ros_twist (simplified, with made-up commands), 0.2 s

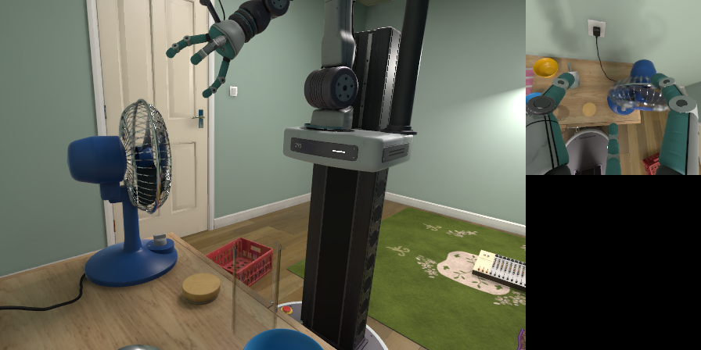R 409 -103 464, 72 -22 -66, -44 -88 -19, 103, tips 0 -59 124, 50 29 124, -50 29 124. Camera 764 416 402, -72 -65 -23, -68 73 4

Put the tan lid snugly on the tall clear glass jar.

twist: {linear: {x: 0.032, y: 0.125, z: -0.196}, angular: {x: 0.04, y: 0.60, z: 0.41}}
gripper: {position: 0.079}
thumb: {thumb_x: 0.000, thumb_y: 0.066, thumb_z: 0.005}
index: {index_x: -0.093, index_y: -0.050, index_z: 0.006}
middle: {middle_x: 0.094, middle_y: -0.050, middle_z: 0.006}
